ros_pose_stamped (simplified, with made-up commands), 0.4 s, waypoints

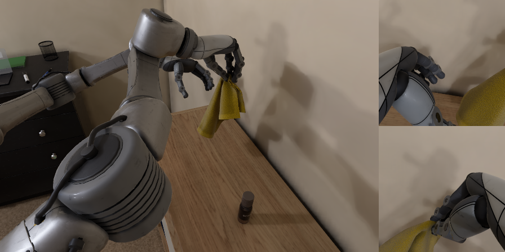R 745 250 313, 44 -1 -90, 90 -4 44, 0, tips 17 42 135, 26 55 136, 8 57 136, -11 51 132. L 716 398 191, 19 -79 -59, -97 -22 -1, 81, tips 11 -3 134, 25 -99 135, 6 -100 135, -11 -99 131. Camera 453 -273 627, 25 73 -64, 94 -33 -1
right_pose: {position: {x: 0.7450, y: 0.2503, z: 0.3126}, orientation: {x: 0.702, y: 0.676, z: 0.159, w: 0.159}}
right_gripper: {position: 0.0000}
right_thumb: {thumb_x: 0.0170, thumb_y: 0.0415, thumb_z: 0.1352}
right_index: {index_x: 0.0261, index_y: 0.0554, index_z: 0.1361}
right_middle: {middle_x: 0.0083, middle_y: 0.0573, middle_z: 0.1364}
right_ring: {ring_x: -0.0111, ring_y: 0.0515, ring_z: 0.1316}
left_pose: {position: {x: 0.7157, y: 0.3979, z: 0.1914}, orientation: {x: 0.696, y: -0.557, z: 0.357, w: 0.280}}
left_gripper: {position: 0.0807}
left_thumb: {thumb_x: 0.0107, thumb_y: -0.0027, thumb_z: 0.1340}
left_index: {index_x: 0.0251, index_y: -0.0995, index_z: 0.1355}
left_middle: {middle_x: 0.0060, middle_y: -0.0996, middle_z: 0.1355}
left_ring: {ring_x: -0.0113, ring_y: -0.0993, ring_z: 0.1313}

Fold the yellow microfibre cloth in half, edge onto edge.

right_pose: {position: {x: 0.7438, y: 0.2505, z: 0.3151}, orientation: {x: 0.702, y: 0.677, z: 0.155, w: 0.157}}
right_thumb: {thumb_x: 0.0224, thumb_y: 0.0811, thumb_z: 0.1148}
right_index: {index_x: 0.0191, index_y: 0.0336, index_z: 0.1248}
right_middle: {middle_x: 0.0059, middle_y: 0.0441, middle_z: 0.1293}
right_ring: {ring_x: -0.0111, ring_y: 0.0514, ring_z: 0.1316}
left_pose: {position: {x: 0.7145, y: 0.3978, z: 0.1922}, orientation: {x: 0.694, y: -0.554, z: 0.360, w: 0.286}}
left_gripper: {position: 0.0817}
left_middle: {middle_x: 0.0059, middle_y: -0.0998, middle_z: 0.1355}
left_ring: {ring_x: -0.0113, ring_y: -0.0995, ring_z: 0.1313}
